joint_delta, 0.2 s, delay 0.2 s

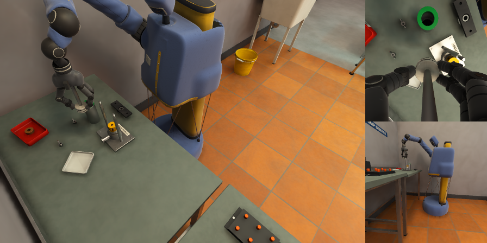R joints 137 7 -107 102 -68 43 31, 620 151 1034, 0 1 -100, -91 41 0, 40, tips 0 -31 177, 15 31 178, -15 31 178. Torso joints 451. Base. Camera 689 932 1697, -42 -50 -76, -79 61 4

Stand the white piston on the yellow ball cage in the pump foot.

R507469565524496510582485t500522492i500485496m500484495 T499
